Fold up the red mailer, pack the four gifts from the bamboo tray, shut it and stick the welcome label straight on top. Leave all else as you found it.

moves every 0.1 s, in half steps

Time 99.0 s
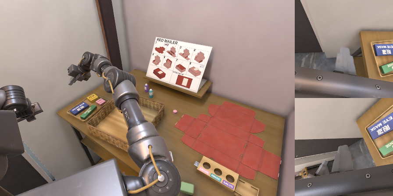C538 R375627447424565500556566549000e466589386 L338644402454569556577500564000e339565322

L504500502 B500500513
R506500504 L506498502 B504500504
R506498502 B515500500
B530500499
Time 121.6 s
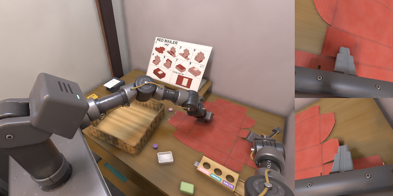C538 R632683384542562567577516438000e567620290 L582687426554576538575477438000e488611406

R508540497
R495526508
R487508515
R483488517502500502500
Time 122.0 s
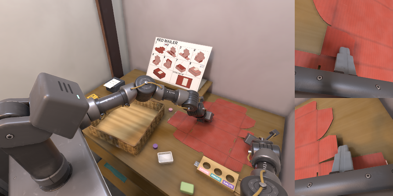C538 R630686385542562566577515437000e565624291 L582687426554576538575477438000e488611406

R483476517502500504500
R479470521505500508500
R472468526505500510500e502468502
R462470535505498508500
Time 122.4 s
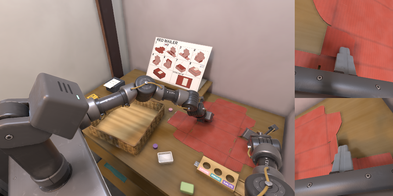C538 R626679388540562568575520438000e566619290 L582687426553576538576477438000e488611406

R457476539502498506500
R455484541
R455492541
R453506543
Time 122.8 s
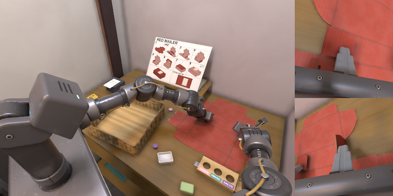C538 R617676396538562569575522438000e565615294 L582687426554576538575477438000e488611406

R455520543
R459536539
R466546530
R477550522
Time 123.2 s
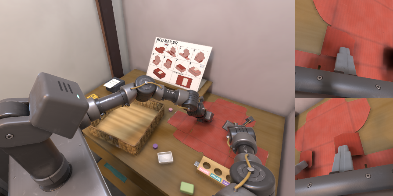C538 R609681403538562569575522438000e561619299 L582687426554576538575477438000e488611406

R487548513
R494532506
hold
R502506502
hold
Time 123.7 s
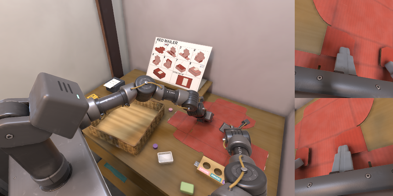C538 R607687404538561569575522438000e559623301 L582687426554576538575477438000e488611406

hold
R502480502 L500492500
R502454502 L500464500
R502420498 L500422500
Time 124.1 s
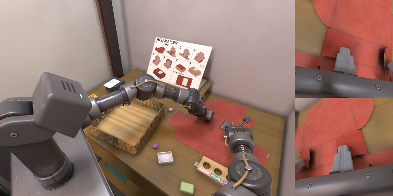C538 R608682405538562569575522438000e560620301 L582683426553576537576478438000e488609406

R499408482496500502500 L490400497498502502500
R492424440479498509500 L451414483495502510500e473420522
R489460397459494519500 L408446470491502521500
R487492367446492526500e512416467 L377480462490502529500
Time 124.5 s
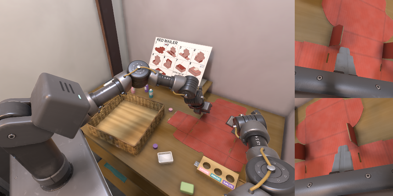C538 R606669390531576557575517437000e564605294 L570668422546582533576482438000e482594411

R486504355442492528500 L363496457488502531500
R484508351440494528500 L357506456488504533500
R482510349440494526500 L355508456488504533500
R486522357444494526500 L361518457488502531500e458480531
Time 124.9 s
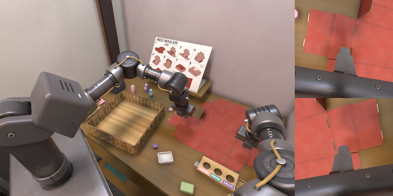C538 R603670364516595528576507435000e564592291 L545669414531591527577492437000e472587420

R491544374451494523500 L371534463488502529500e465476520
R498572416469496514500 L406568478492502523500e483504515
R505592460484498507500 L450594495e501542514
R507586485494500502500 L480594503
